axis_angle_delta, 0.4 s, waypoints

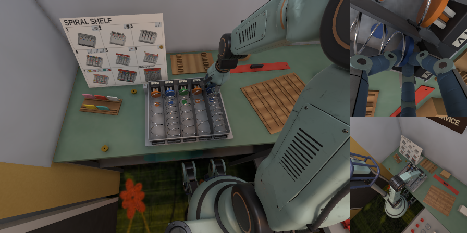R 438 -9 65, 18 -1 -98, 98 2 18, 2, tips 0 -16 146, 6 2 146, -5 2 146. Base. Camera 40 205 602, 42 -4 -90, -9 -100 0

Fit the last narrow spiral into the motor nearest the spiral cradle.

position: 0.0 0.0 -0.1; rotation: 0.07 1.00 -0.06 0.1; gripper: 0.0; thumb: 0.0 0.1 -0.1; index: -0.2 -0.2 -0.2; middle: 0.3 -0.2 -0.2
base: -0.1 0.0 0.0
